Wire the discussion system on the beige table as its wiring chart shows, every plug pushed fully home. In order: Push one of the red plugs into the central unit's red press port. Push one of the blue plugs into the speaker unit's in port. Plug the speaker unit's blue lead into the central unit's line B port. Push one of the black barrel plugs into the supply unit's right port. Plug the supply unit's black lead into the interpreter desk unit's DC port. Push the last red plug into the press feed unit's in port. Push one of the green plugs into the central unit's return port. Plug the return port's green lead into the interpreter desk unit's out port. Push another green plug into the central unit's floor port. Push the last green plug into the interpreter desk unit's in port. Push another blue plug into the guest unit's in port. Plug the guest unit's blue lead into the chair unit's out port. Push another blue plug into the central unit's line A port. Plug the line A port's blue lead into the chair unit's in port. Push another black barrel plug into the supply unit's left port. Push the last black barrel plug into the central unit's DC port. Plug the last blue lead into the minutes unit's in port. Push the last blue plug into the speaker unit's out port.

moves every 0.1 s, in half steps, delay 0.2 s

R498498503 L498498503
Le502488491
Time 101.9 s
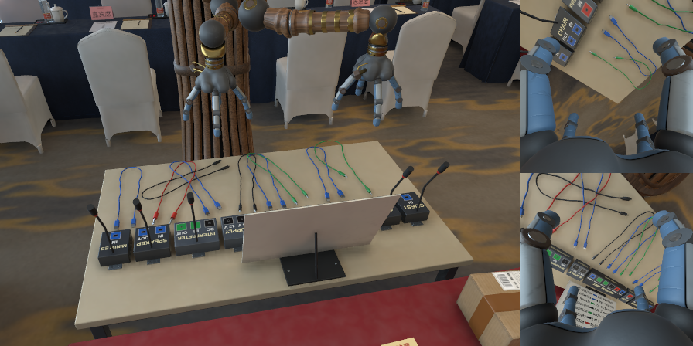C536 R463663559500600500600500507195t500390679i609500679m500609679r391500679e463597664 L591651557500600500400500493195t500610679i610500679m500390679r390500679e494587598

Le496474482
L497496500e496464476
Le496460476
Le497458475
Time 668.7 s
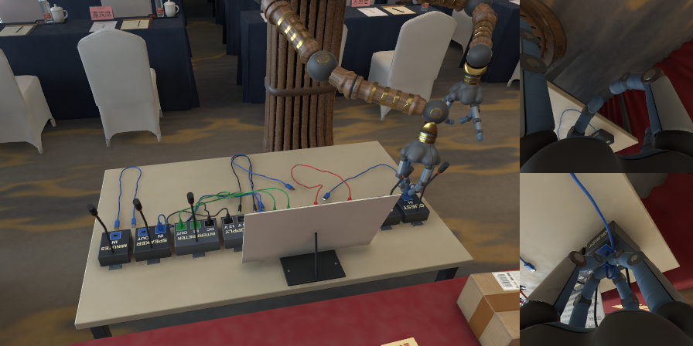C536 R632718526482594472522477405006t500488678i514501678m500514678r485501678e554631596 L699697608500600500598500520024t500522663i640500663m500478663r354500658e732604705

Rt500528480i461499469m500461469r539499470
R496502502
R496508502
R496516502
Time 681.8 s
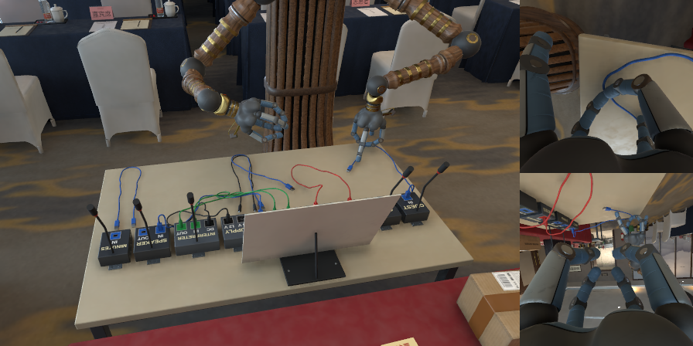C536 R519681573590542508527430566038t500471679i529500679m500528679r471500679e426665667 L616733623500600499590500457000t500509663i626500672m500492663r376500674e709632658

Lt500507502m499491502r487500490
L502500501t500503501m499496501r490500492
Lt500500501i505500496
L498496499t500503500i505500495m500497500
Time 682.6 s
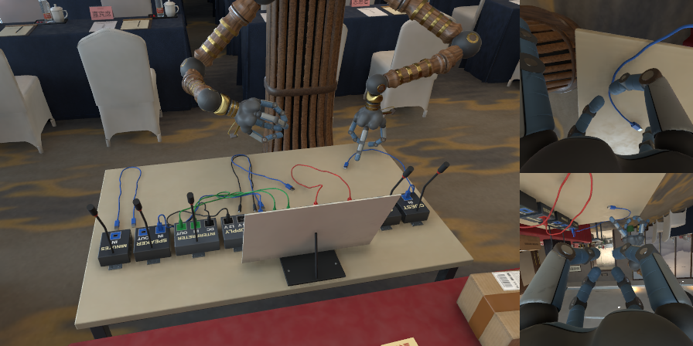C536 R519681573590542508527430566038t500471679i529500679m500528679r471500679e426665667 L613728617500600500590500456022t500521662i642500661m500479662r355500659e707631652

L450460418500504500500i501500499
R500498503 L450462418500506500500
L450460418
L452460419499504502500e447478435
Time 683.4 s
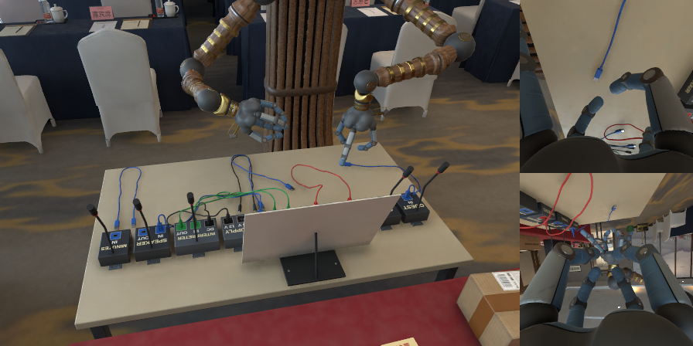C536 R519682573590542508527430566038t500471679i529500679m500528679r471500679e426665667 L591711580500600501587500450024t500522663i646500657m500478663r355500659e684623623

L485508473
L497502495
hold
hold
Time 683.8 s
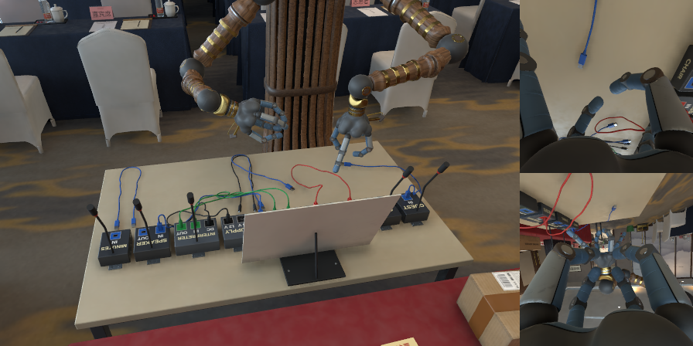C536 R519682573590542508527430566038t500471679i529500679m500528679r471500679e426665667 L587712573500600501586500449024t500522663i646500657m500478663r355500659e678623619

L503502510500516500500
L502502517500532500500
L501500518499536502500e505482497
L501500521499536502500e502486497
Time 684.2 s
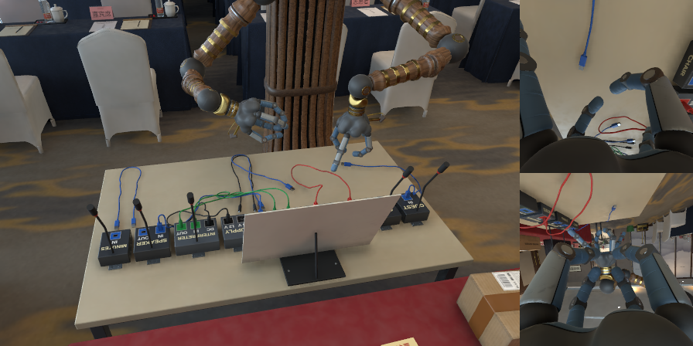C536 R519682573590542508527430566038t500471679i529500679m500528679r471500679e426665667 L587712574500600500579500439024t500522663i646500657m500478663r355500659e679623619

L500502523500536500500e504488498
L501502521500536500500
L501502518500534500500
L500502520500534500500
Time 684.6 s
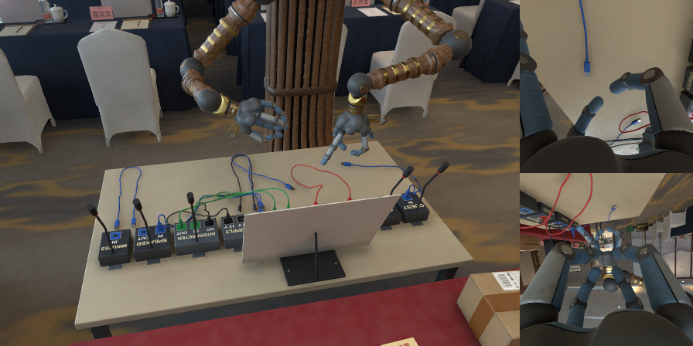C536 R519682573590542508527430566038t500471679i529500679m500528679r471500679e426665667 L587712579500600500559500419024t500522663i646500657m500478663r355500659e680619619

L500502520500536500500
L501502521500536500500
L501500521500534500500
L501500518500534500500
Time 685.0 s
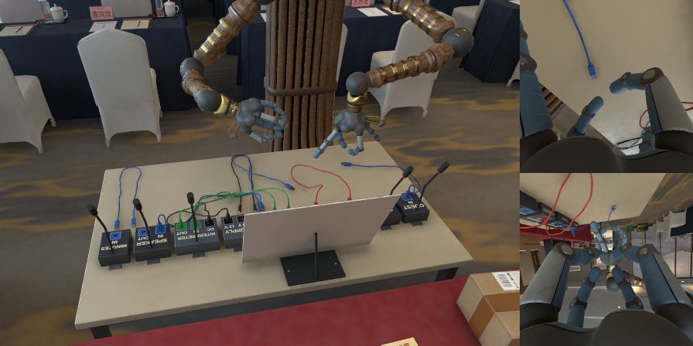C536 R519682573590542508527430566038t500471679i529500679m500528679r471500679e426665667 L586713583500600500535500406024t500522663i646500657m500478663r355500659e681617618

L501502518500536500500
L501502521500536500500
L501502521500534500500e499484494
L500502520500534500500
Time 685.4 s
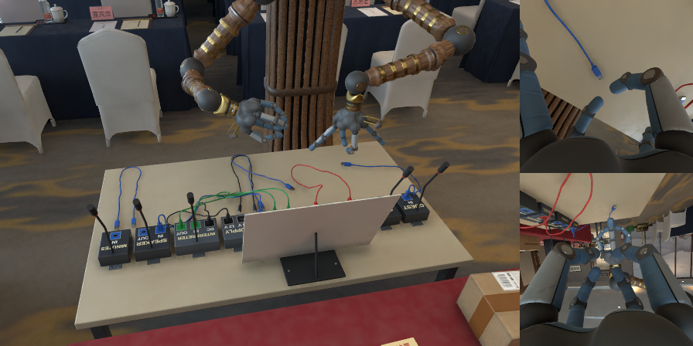C536 R519682573590542508527430566038t500471679i529500679m500528679r471500679e426665667 L586714587500600500507500400024t500522663i646500657m500478663r355500659e681615618

L501510518500536500500
L500522516502534501500
L501542511502520501500
L502562507
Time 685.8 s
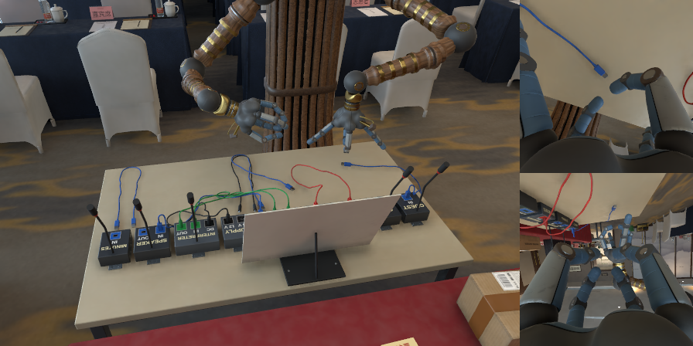C536 R519682573590542508527430566038t500471679i529500679m500528679r471500679e426665667 L586717590500600500480500402024t500522663i646500657m500478663r355500659e681613617

L502572504
L500570503
L500558503e486528502
L500544503
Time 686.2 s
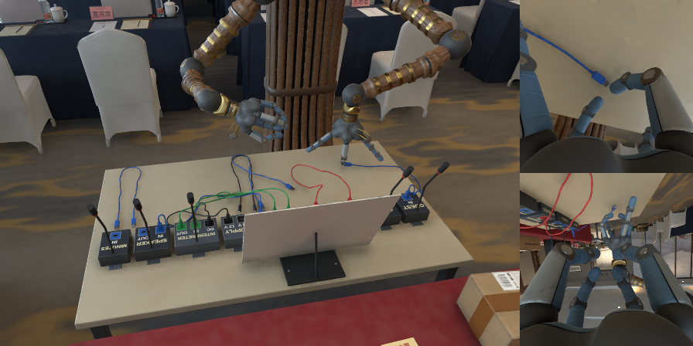C536 R519682573590542508527430566038t500471679i529500679m500528679r471500679e426665667 L586732591500600501478501402024t500522663i646500657m500478663r355500659e678621618

L503522502
hold
hold
Lt500498501m500502501
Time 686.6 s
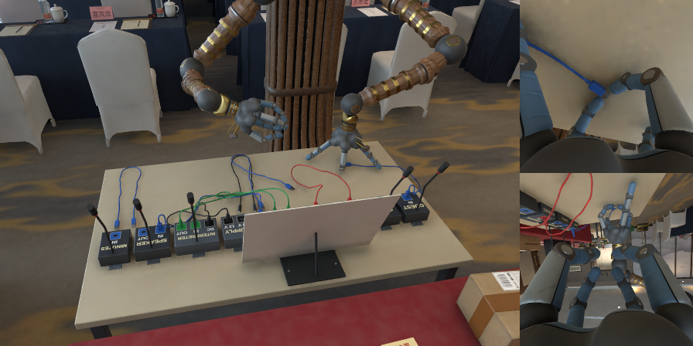C536 R519682573590542508527430566038t500471679i529500679m500528679r471500679e426665667 L586738591500600500478500402023t500521662i646500657m500479662r355500659e677624618

Lt500496501m500504501
Lt500496501
L502502501t500495500m500505500
Lt500495500m500505500
Lt500496500
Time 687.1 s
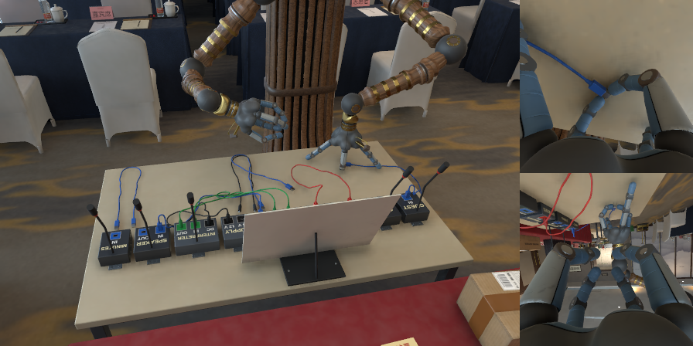C536 R519682573590542508527430566038t500471679i529500679m500528679r471500679e426665667 L586738591500600500478500402015t500517663i646500657m500482663r355500659e677624619

Lt500501500m501500500
Lt500495496i496500503m500509494r501500501
Lt500489490i493500506m500518485r504500504
Lt500484487i492500506m500523480r508500507
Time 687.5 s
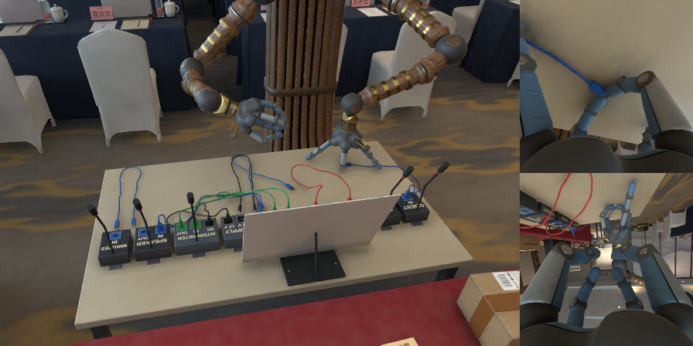C536 R519682573590542508527430566038t500471679i529500679m500528679r471500679e426665667 L586738591500600500478500402009t500514662i646500658m500485662r355500659e677624619

L500496503i492500506r509500507
L500484503t500486489i492500506m500522482r508500506
L502472501i492500506r508500506
L500468500500492500500i492500505r508500505
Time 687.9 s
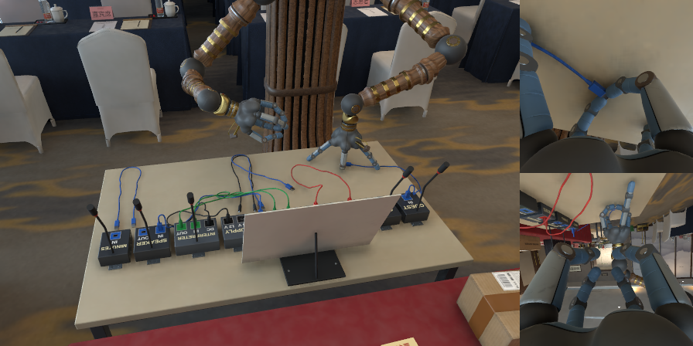C536 R519682573590542508527430566038t500471679i529500679m500528679r471500679e426665667 L586737591500600500478500402005t500512660i638500664m500487660r362500664e677623618

L499472502500484500500i492500505r508500505
L499478502500476500500t500486489i492500505r507500504
L497482500500468500500i492500505m500522481r507500504
L497484500500464500500i491500505r506500503
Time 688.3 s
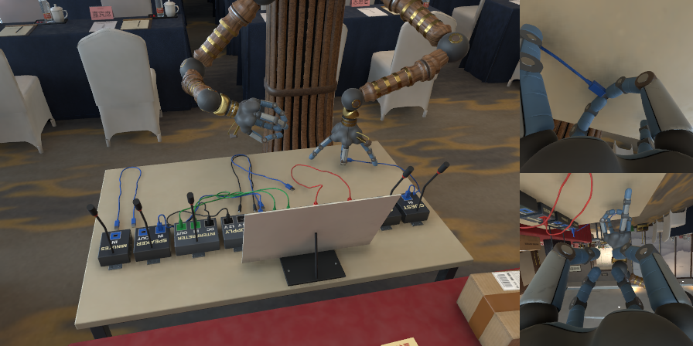C536 R519682573590542508527430566038t500471679i529500679m500528679r471500679e426665667 L586731591500600500486500401005t500512660i628500671m500487660r372500671e679622619

L497486500500464500500r505500503
L497486500500464500500i495500502r505500502
L497486500500464500500
L498484499500464500500i497500501
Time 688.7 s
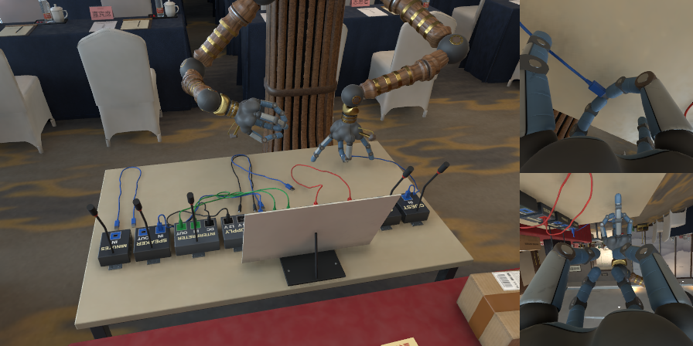C536 R519682573590542508527430566038t500471679i529500679m500528679r471500679e426665667 L585728590500600500511500401005t500512661i620500675m499487660r379500675e679624620

L497486500500464500500r503500501
L497486500500464500500
L497486500498464499500
L497486500498466499500e496508502
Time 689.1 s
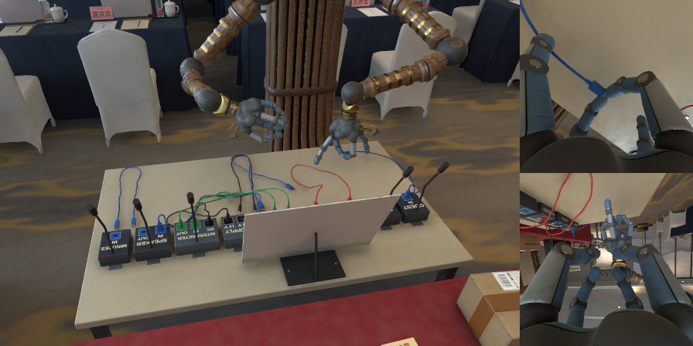C536 R519682573590542508527430566038t500471679i529500679m500528679r471500679e426665667 L584725590500600500538500408005t500512661i616500677m499487660r383500676e680628622

L497486500500466500500e496508502
L497484500500464500500e498510503
L497486500500464500500
L498486499500464500500
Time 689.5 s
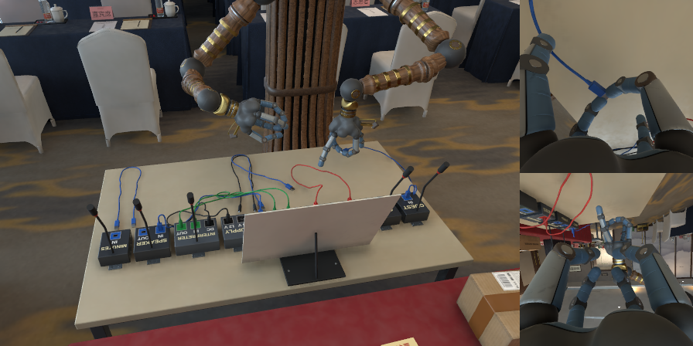C536 R519682573590542508527430566038t500471679i529500679m500528679r471500679e426665667 L583722590500600500565500424005t500512661i616500677m499487660r385500677e680631624

L497486500500464500500
L496484502500466500500
L497484500500466500500
L498486499500464500500
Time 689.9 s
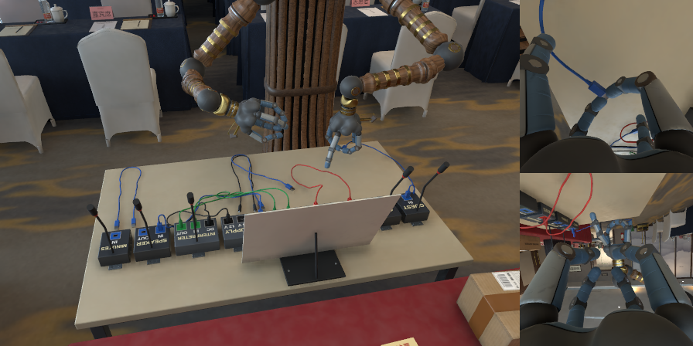C536 R519682573590542508527430566038t500471679i529500679m500528679r471500679e426665667 L582719589500600500583500445005t500512661i616500677m499487660r385500677e679634625

L498486499500464500500
L497486500500464500500
L497486500500464500500
L497486500500466500500e493510502
